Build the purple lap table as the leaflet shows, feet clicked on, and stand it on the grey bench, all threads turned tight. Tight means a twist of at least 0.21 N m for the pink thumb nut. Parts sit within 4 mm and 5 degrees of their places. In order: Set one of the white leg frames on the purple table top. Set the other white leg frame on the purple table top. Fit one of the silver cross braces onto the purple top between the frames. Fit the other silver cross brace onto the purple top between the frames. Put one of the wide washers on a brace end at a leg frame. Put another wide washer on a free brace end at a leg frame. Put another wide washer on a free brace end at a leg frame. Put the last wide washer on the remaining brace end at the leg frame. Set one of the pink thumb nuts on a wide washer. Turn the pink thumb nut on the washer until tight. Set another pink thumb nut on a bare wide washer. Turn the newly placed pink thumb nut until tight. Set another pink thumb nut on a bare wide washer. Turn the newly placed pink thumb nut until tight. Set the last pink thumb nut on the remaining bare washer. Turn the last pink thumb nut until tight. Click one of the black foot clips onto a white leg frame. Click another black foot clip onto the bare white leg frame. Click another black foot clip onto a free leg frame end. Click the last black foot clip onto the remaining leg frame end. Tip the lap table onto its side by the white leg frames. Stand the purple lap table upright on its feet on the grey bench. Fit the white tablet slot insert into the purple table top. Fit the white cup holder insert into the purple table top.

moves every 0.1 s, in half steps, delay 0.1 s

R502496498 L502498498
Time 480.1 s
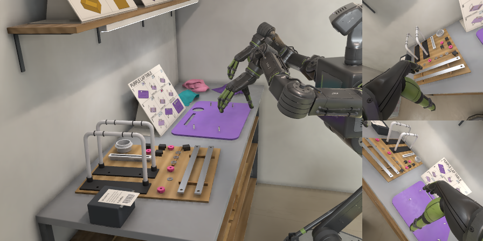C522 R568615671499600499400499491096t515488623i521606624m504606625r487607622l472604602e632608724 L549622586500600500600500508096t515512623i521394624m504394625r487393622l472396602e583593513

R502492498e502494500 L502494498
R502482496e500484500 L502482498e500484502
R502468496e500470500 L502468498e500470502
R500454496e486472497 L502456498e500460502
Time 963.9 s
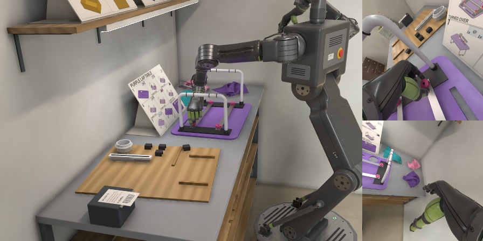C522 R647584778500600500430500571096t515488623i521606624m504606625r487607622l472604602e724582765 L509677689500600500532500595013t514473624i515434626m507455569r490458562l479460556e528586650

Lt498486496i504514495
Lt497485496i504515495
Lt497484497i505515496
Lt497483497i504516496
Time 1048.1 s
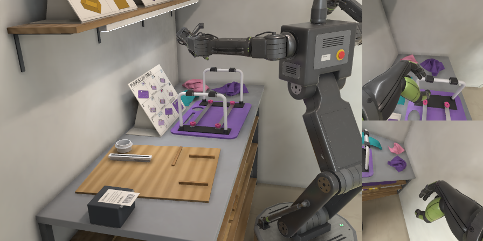C522 R683584772500600500454500589033t515523624i524571625m506571625r490540566l478539560e753583738 L534613774560580503506500400039t515480624i524427625m506426625r490460566l478461559e525578675

hold
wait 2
R496498496500500502500
R491498493497500506500
R481496488493498511500e498504504
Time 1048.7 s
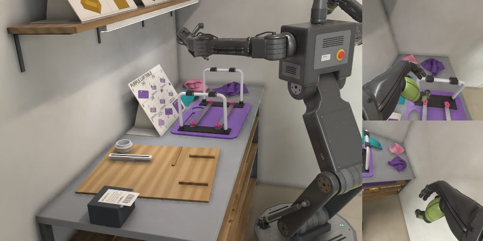C522 R683584772499600499454500589033t515523624i524571625m506571625r490540566l478539560e753583738 L533613774560580503506500400039t515480624i524427625m506426625r490460566l478461559e525578675

R469494483488498519500e498504504
R460490476486498525500e495504506
R453484469479498530500e493502507
R445478463475498536500e491504509
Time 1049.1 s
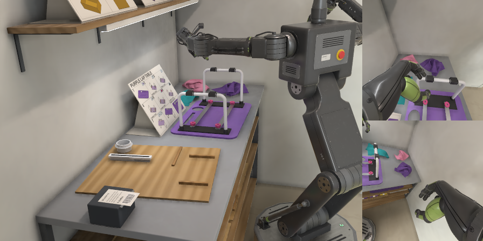C522 R675583767483598489453502588033t515523624i524571625m506571625r490540566l478539560e752584739 L533613774560580503506500400039t515480624i524427625m506426625r490460566l478461559e525578675

R440470456468498541500e491506509
R439462448460496544500e493506507
R439448442454498546500e491502509
R440436436445498547500e487504513
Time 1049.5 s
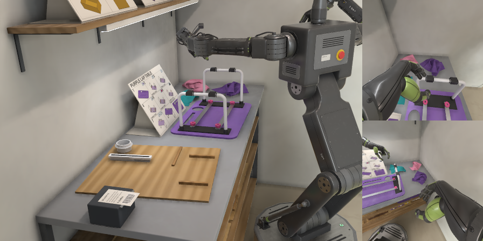C522 R660575756455582463449510585033t515523624i524571625m506571625r490540566l478539560e751584741 L533613774560580503506500400039t515480624i524427625m506426625r490460566l478461559e525578675

R444422433435496548500e489510513
R454406433425496549500e485504513
R464392438415494546500e487504513
R477380446406490541500e487508515
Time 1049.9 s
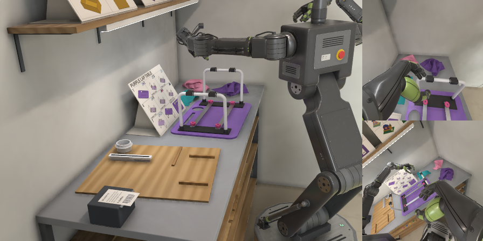C522 R648555741435533431439533572033t515523624i524571625m506571625r490540566l478539560e748585744 L533613774560580503506500400039t515480624i524427625m506426625r490460566l478461559e525578675

R492370457398488537500e482508516
R503364472393482532500e482506516
R515364491387476528500e480502516
R523368512382470521500e480502516
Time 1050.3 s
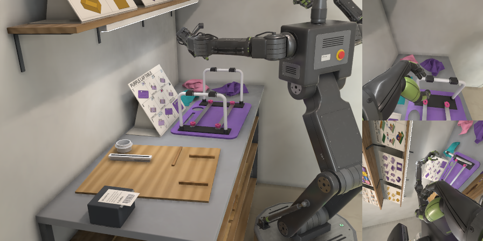C522 R648523733445457428422556527034t515523624i524571625m506571625r490540566l478539560e744586747 L533612774560580503506500400039t515480624i524427625m506426625r490460566l478461559e525578675

R529378531378464515500e480506516
R530390549378458511500e478506518
R526408567379450507500e478504518
R519428576379444503500e478498516
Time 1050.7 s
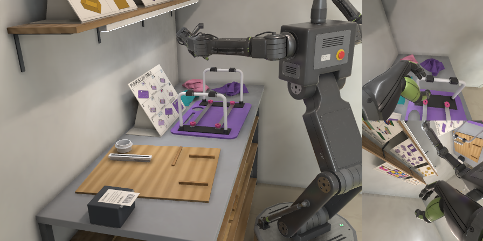C522 R654496744465408482420539454034t515523624i524571625m506571625r490540566l478539560e740586751 L533613774560580503506500400039t515480624i524427625m506426625r490460566l478461559e525579675

R510446583379440501500e478500516
R500464584384436499500e476504518
R488484581388434498500e478502516
R479500572390434498500e479498514
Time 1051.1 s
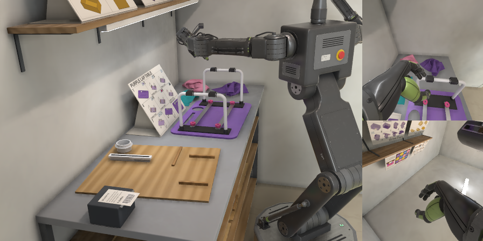C522 R655486766456423546454475415034t515523624i524571625m506571625r490540566l478539560e736585754 L533613774560580503506500400039t515480624i524427625m506426625r490460566l478461559e525579675

R470512560394434498500
R464520547400434497500
R461526535406438495500
R458530520412442494500
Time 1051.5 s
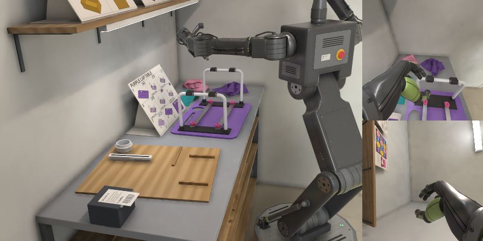C522 R646492780425471560490416447034t515523624i524571625m506571625r490540566l478539560e731584757 L533613774560580503506500400039t515480624i524427625m506426625r490460566l478461559e525578675

R459532510416444494500e483494510
R462532500422448495500e485494509
R465530493428454493500e485496509
R469528487435460490500e485496509
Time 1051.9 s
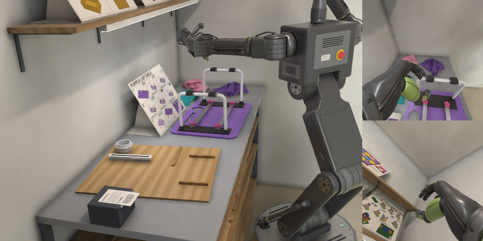C522 R636501780405505530496400505034t515523624i524571625m506571625r490540566l478539560e728583759 L533613774560580503506500400039t515480624i524427625m506426625r490460566l478461559e524578675

R472524481443464491500e487492507
R476522480451468491500
R482518480459474492500
R488514483467480493500
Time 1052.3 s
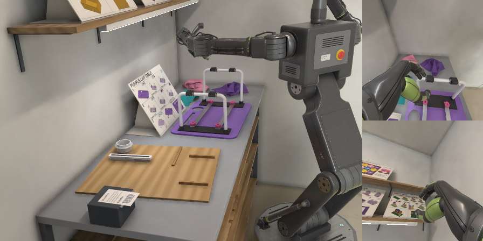C522 R630508776402519499483411543034t515523624i524571625m506571625r490540566l478539560e726582760 L533613774560580503506500400039t515480624i524427625m506426625r490460566l478461559e524578675

R491508485474484494500
R493506487482488496500
R497502492490494499500
R498500496
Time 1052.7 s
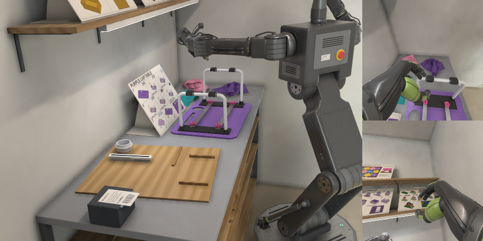C522 R628510773403521485474421556034t515523624i524571625m506571625r490540566l478539560e725582760 L533613774560580503506500400039t515480624i524427625m506426625r490460566l478461559e524578675

R500498496
hold
hold
hold
B501499505
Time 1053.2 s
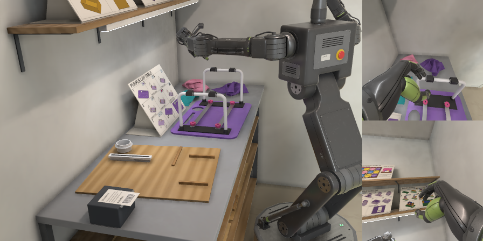C522 R628510773403521484474422556034t515523624i524571625m506571625r490540566l478539560e725582760 L533613774560580503506500400039t515480624i524427625m506426625r490460566l478461559e524578675

B502496515
B503492527
B505488538
B507486548
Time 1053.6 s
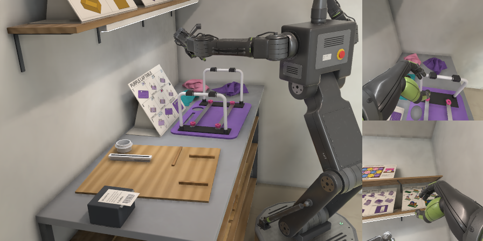C522 R621510773405521477470422554034t515523624i524571625m506571625r490540566l478539560e719582768 L526613768560580508514500401039t515480624i524427625m506426625r490460566l478461559e525578669

B508484557
B509482564
B510480569
B510479573
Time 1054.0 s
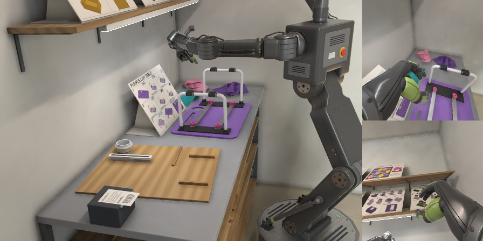C522 R603510773411521459460422547034t515523624i524571625m506571625r490540566l478539560e700582787 L512613750557580519532500405039t515480624i524427625m506426625r490460566l478461559e530578652

B511478576
B511478577
B511479575
B510480572
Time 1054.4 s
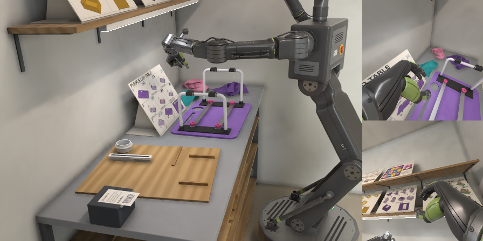C522 R583510769423521439450422537034t515523624i524571625m506571625r490540566l478539560e674582805 L499613725551580532554500416039t515480624i524427625m506426625r490460566l478461559e540578633

B510481567
B509482560
B507485552
B506488543
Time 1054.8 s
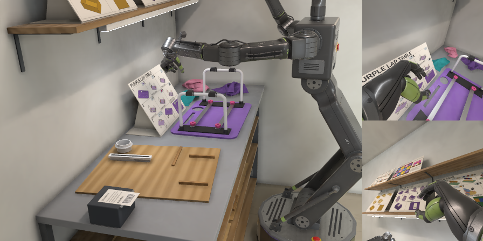C522 R567510762436521426444422527034t515523624i524571625m506571625r490540566l478539560e649582814 L493613703544580541569500427039t515480624i524427625m506426625r490460566l478461559e550578620

B504491533
B503493522
B501497511
hold
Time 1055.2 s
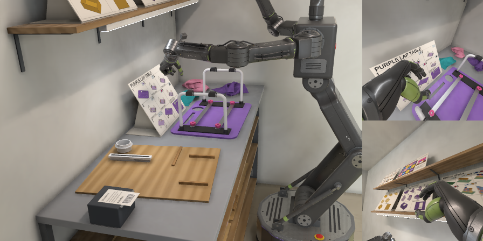C522 R561510758442521421442422522034t515523624i524571625m506571625r490540566l478539560e640582817 L492613693541580545574500433039t515480624i524427625m506426625r490460566l478461559e555578616

hold
hold
hold
hold
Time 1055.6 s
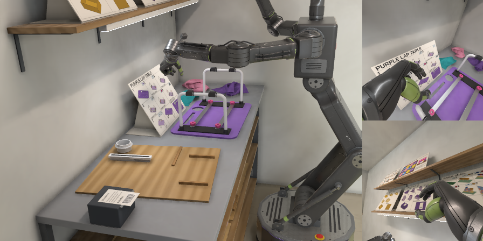C522 R562510758442521422442422522034t515523624i524571625m506571625r490540566l478539560e640582816 L492613693541580545574500433039t515480624i524427625m506426625r490460566l478461559e555578616

hold
hold
hold
R504500498 L502500498
R502510498e498514500 L502510498e499512506
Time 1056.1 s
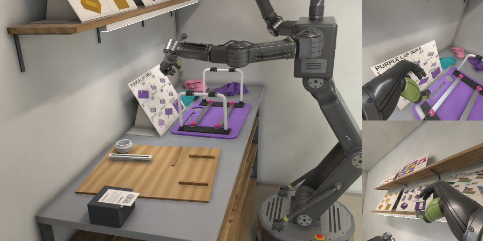C522 R561510758442521422442422522034t515523624i524571625m506571625r490540566l478539560e640582817 L492613693541580544574500432039t515480624i524427625m506426625r490460566l478461559e555578616

R502526498e496530498 L504526500e498532504
R502540498e498542500 L504540498e499542506
R502542498e502542500 L502542498e499542506
R502534498e500536500 L502534498e497536506
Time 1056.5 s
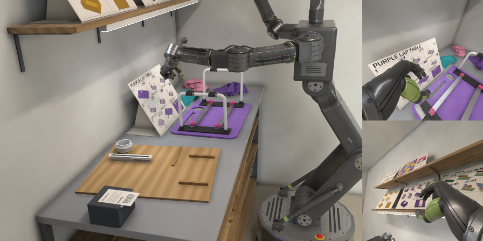C522 R561518758442521422442422522034t515523624i524571625m506571625r490540566l478539560e641590817 L492620693541580544574499432039t515480624i524427625m506426625r490460566l478461559e555586616

R504532498e498534500 L502530500e497534506
R504526498e490534497 L502524498e497532506
L502510498e500518504
hold
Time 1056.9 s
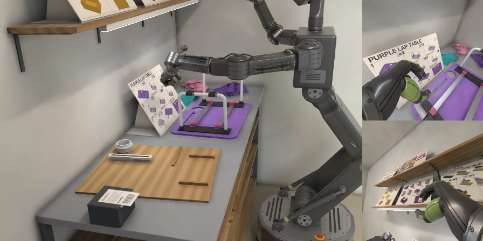C522 R561525758442521422442422522034t515523624i524571625m506571625r490540566l478539560e639596816 L492627693541580544574500432039t515480624i524427625m506426625r490460566l478461559e555592616

hold
hold
L504500500
R502502500 L502500500t500501500i500499500
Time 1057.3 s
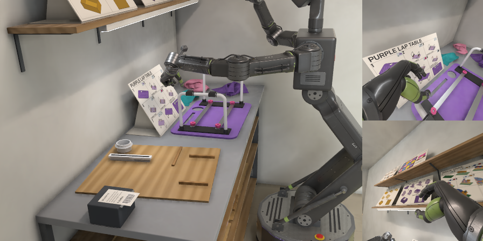C522 R561524758442521422442422522034t515523624i524571625m506571625r490540566l478539560e639596816 L492626693541580545574500433039t515480624i524427625m506426625r490460566l478461559e555592616

R500518504 L497502494502498498500t501491499i499504500m500504499
R495538510 L491502489507494495500t500498500i500502500m500502500
R488562519500500498500 L483490486511492491500t501486498i499507499m500507499r500500499l501500499
R483584527501500494500 L478476482513490489500t499502501i500499500m500499501r500500501l501500500
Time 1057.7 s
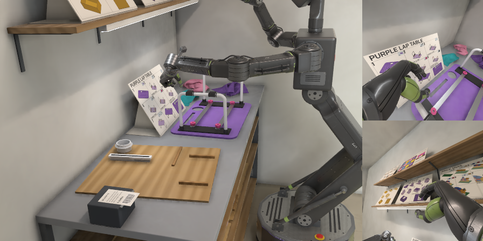C522 R560530760442521422442422522034t515523624i524571625m506571625r490540566l478539560e643601817 L490627692542577548576500435032t516476624i524429625m506429625r490460566l478461559e555593617

R481594532499500490500 L477484462517486488500i500499501m500499501
R481596536499500488500e536544499 L477506440521482486500r500500501
R480596538499500486500 L481534428524482484500
R480596540500500482500 L490556431526482482500
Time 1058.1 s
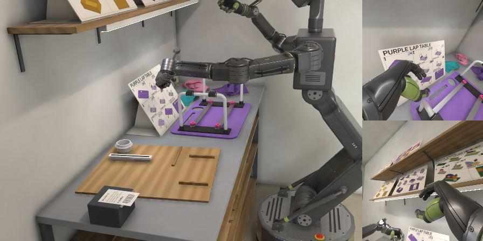C522 R556552768443525421436427523034t515523624i524571625m506571625r490540566l478539560e651612817 L485626683543564563583500444033t515477624i523429626m506429626r490460566l479461559e556599614

R480596542500500480500 L503580446526480484500
R480596544498502480500 L513596467525482486500e530586475
R482596545498502480500 L524602484525484488500e533596487
R482596546498500480500 L528604497523484490500e536594497
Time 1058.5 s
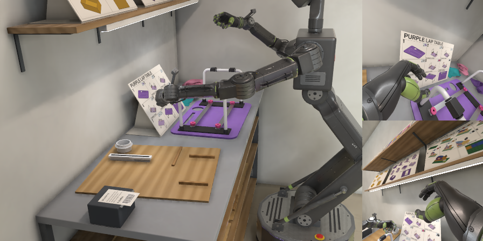C522 R551574777447532421426437524034t515523624i524571625m506571625r490540566l478539560e656619815 L485644674540545580590500456034t515477625i523429626m506429626r490460566l479461559e562616608

R482596545496500480500 L528596505521486492500e535582509
R482598545494500477500 L525584510519488494500e528568519
R480598544494500477500 L521558512513492495500e522550518
R480598542496500480500 L515532513506496497500
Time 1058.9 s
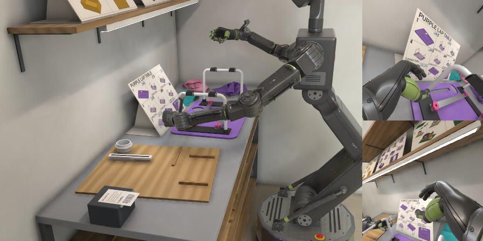C522 R547596788453537420417451526034t515523624i524571625m506571625r490540566l478539560e656625813 L490663675533530590594500465034t515477625i523429626m506429626r490460566l479461559e569632611

R480598540494502479500 L509514513502498498500
R480598538494502479500 L507506509
R479600534494500479500 L506500505
R479602528492500479500e471514487
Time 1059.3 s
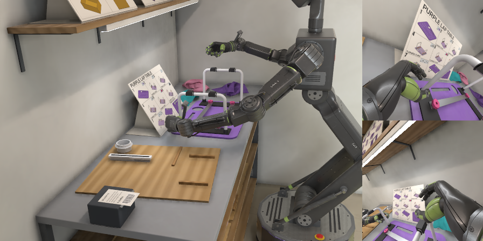C522 R542619796459540418410466528034t515523624i524571625m506571625r490540566l478539560e652631809 L492667677532528591594500467034t515477625i523429626m506429626r490460566l479461559e570634611

R478602522490502479500
R476604516490502479500
R475604506492500479500
R476604498492500481500
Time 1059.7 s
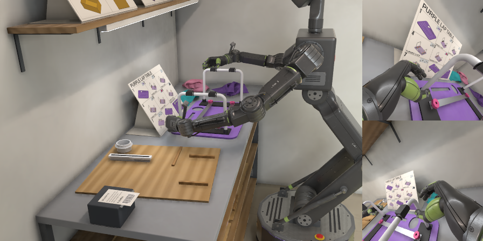C522 R537642801466540415406484530034t515523624i524571625m506571625r490540566l478539560e644634805 L492667678532528591594500467034t515477625i523429626m506429626r490460566l479461559e570634611

R477598490490502483500
R479588484492502483500
R484562482495500487500
R489536485497500494500
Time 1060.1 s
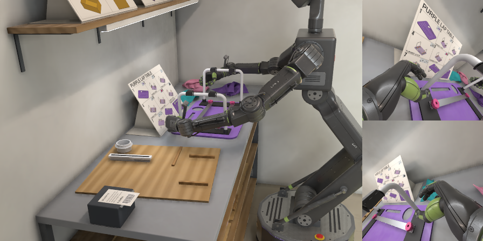C522 R532663798471538412405498531034t515523624i524571625m506571625r490540566l478539560e634637798 L492667678532528591594500467034t515477625i523429626m506429626r490460566l479461559e570634611

R495518487
R499506490
R501500494
hold
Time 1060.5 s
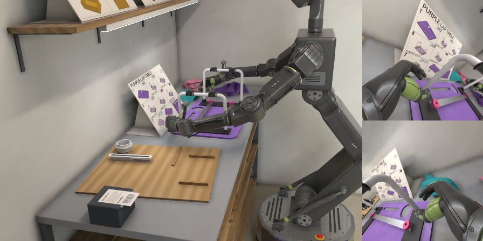C522 R530667796471537412405500531034t515523624i524571625m506571625r490540566l478539560e633638796 L492667677532528591594500467034t515477625i523429626m506429626r490460566l479461559e570634611

hold
hold
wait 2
R502496502 L502496502
hold
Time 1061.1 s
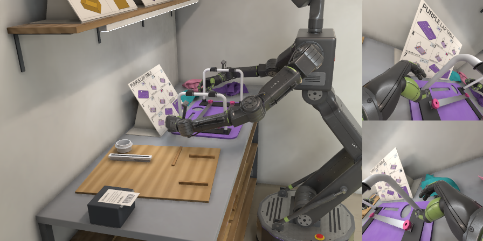C522 R530667796471537412405500531034t515523624i524571625m506571625r490540566l478539560e633638796 L492667678532528591594500467034t515477625i523429626m506429626r490460566l479461559e570634611

hold
hold
R503500488t500504500i500498500m500498500 L507502511t500498500i500502500m500502500
R502504478500498500500t501512498i500494499m500495499r500501498l501500498 L512506521
R499508472t500506499i500497499m500497499r500500499l501500500 L514510527
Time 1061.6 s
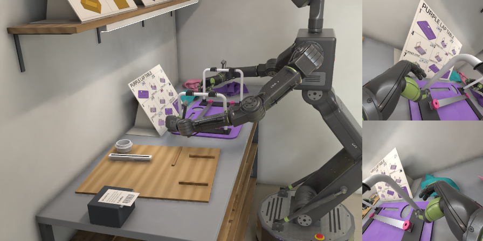C522 R530667795471537412405500531031t515524624i524570625m506570625r490540566l478539559e634639796 L492667679532528591594500467032t515477625i523430626m506430626r490460566l479461559e570635612

R495508467t500498500i500500501m500500501r500500501 L512508527502498500500
R495508471i500502501m500502501r500500501l500500501e497504494 L510506523
R496506480 L509502515
R499502488500500502500 L505500509
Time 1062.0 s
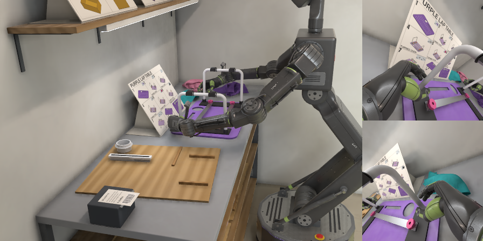C522 R529670789472537412405500530028t515526624i524569626m506569626r490540566l479539559e634640795 L494669685531527591595500467030t515476625i523431626m506431626r490460566l479461559e572637613

R501502492 L503500506
hold
R502498498
hold
